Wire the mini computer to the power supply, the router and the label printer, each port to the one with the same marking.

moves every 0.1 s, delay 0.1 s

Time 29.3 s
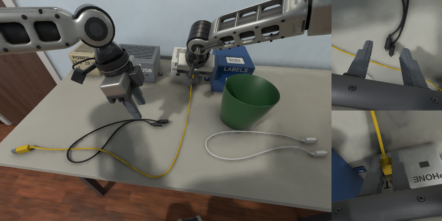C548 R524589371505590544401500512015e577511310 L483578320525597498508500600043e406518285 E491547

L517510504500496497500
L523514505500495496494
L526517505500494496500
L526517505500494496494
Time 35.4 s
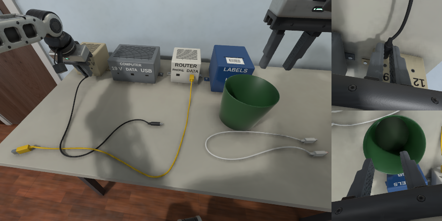C548 R561547326500600500401500512041e614503278 L423587377505594535401500512011e408526287 E491547

L498500511
L500500509
L501500509
L502500509
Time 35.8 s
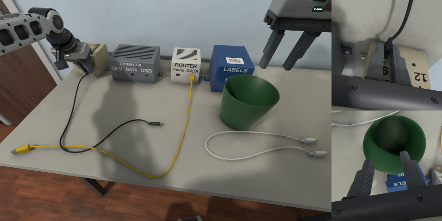C548 R561547326500600500401500512041e614503278 L422587382505594535401500512011e414528291 E491547

L501500507
hold
hold
L501499507503500500500
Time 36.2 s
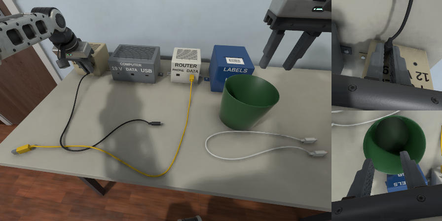C548 R561547326500600500401500512041e614503278 L423587383505594534401500512011e419530293 E491547

L501500509504500500500
L502500511
L502500512504500500500
hold
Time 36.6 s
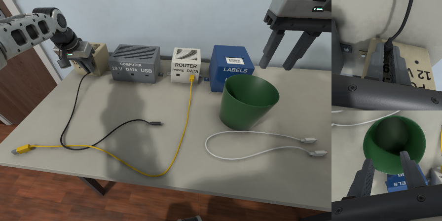C548 R561547326500600500401500512041e614503278 L423587385504594535401500512011e421530294 E491547

hold
L500500504502500500500
L500500499501500500500
L500500498
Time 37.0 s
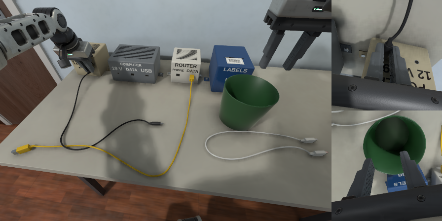C548 R561547326500600500401500512041e614503278 L423587384504594535401500512011e421530293 E491547

hold
hold
hold
L500500497
hold
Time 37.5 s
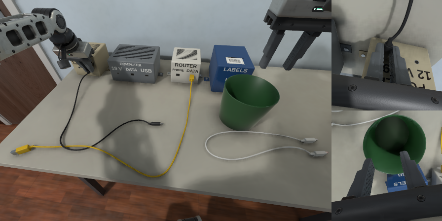C548 R561547326500600500401500512041e614503278 L423587384504593536401500512011e418530292 E491547

hold
hold
L500499498498500500513
L500499500
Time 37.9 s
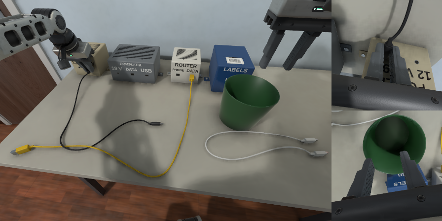C548 R561547326500600500401500512041e614503278 L423587384504593537401500512011e417529292 E491547

hold
L500498499500500500500
L500493496
L502487493
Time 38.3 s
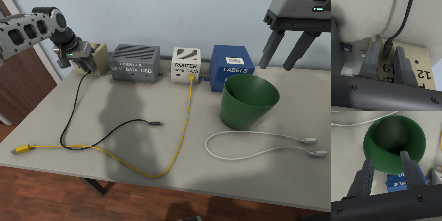C548 R561547326500600500401500512041e614503278 L423587384504593535401500512024e419530293 E491547

L511483484499503501500
L522483473498508501503e472478484
L533486464497516503500e475479484
L541492459495525504503e484484489
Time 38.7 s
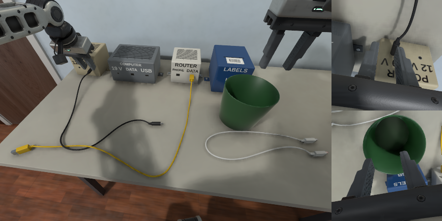C548 R561547326500600500401500512041e614503278 L428580377505594534402499518027e410523288 E491547

L545497457494532504500e490489492
L546499457494535504503
L547499457495537503500
L547499457496538502503
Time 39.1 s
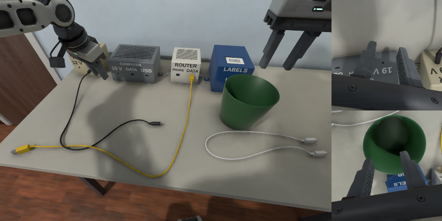C548 R561547326500600500401500512041e614503278 L446578359512596524419496558033e404517284 E491547

L546499457497538500500
L546499457497537499503e505499503
L547499457497535498500e508499505
L546500459498532497503e511501507
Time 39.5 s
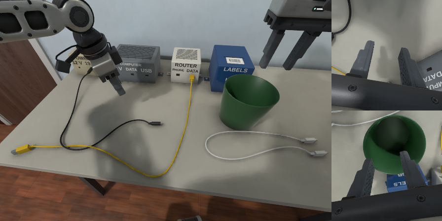C548 R561547326500600500401500512041e614503278 L467577340520597510463498593039e405517284 E491547

L541503464499524497500
L535506470500515498500
L524509481500507498500
L512510492500502499500
